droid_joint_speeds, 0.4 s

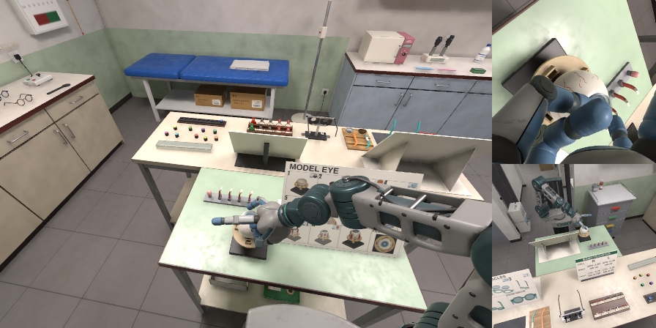R joints 73 -116 7 125 -20 16 42, 338 216 146, 11 57 -82, 96 15 23, 43, tips 0 14 139, 126 0 136, 0 76 157, 24 0 99. Torso joints 577. Base. Camera 21 177 733, 71 12 -69, 17 -99 0

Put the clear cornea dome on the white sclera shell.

[0.00, 0.00, 0.01, 0.00, 0.00, -0.01, 0.00, 0.69, 0.000, -0.003, 0.005, 0.000, 0.000, 0.000, 0.000, 0.003, 0.000, 0.000, 0.000, 0.000, 0.000, 0.000, 0.000, 0.000]
